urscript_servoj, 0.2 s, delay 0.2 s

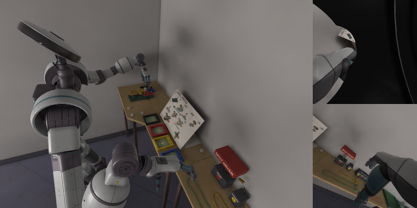R joints 1 43 55 141 50 -97 3, 398 -574 385, 27 -26 -93, 95 -11 30, 119, tips 21 -14 152, 30 130 154, 6 130 155. L joints 39 52 -7 81 87 -97 -70, 631 524 170, 1 1 -100, -27 96 1, 39, tips 21 -28 153, 33 -87 155, 9 -87 155. Torso joints 554. Base. Camera 200 -827 1019, 30 72 -62, 93 -36 3
servoj([0.0111, 0.7583, 0.9601, 2.4574, 0.8760, -1.6870, 0.0570]) # right
rq_move(0) # right
set_thumb([0.021, -0.014, 0.152]) # right
set_index([0.030, 0.130, 0.154]) # right
set_middle([0.006, 0.130, 0.155]) # right
servoj([0.6864, 0.9106, -0.1141, 1.4151, 1.5196, -1.6912, -1.2172]) # left
rq_move(172) # left
set_thumb([0.021, -0.028, 0.153]) # left
set_index([0.033, -0.087, 0.155]) # left
set_middle([0.009, -0.087, 0.155]) # left
set_torso([0.554])
set_base([0.000, 0.000, 0.0000])

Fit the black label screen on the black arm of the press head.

servoj([0.0113, 0.7597, 0.9581, 2.4572, 0.8744, -1.6872, 0.0583]) # right
servoj([0.3969, 0.9335, 0.0812, 1.7162, 1.4315, -1.4238, -0.9018]) # left
rq_move(195) # left
set_thumb([0.022, -0.033, 0.153]) # left
set_index([0.033, -0.082, 0.155]) # left
set_middle([0.009, -0.081, 0.155]) # left
set_base([0.000, 0.000, -0.0004])
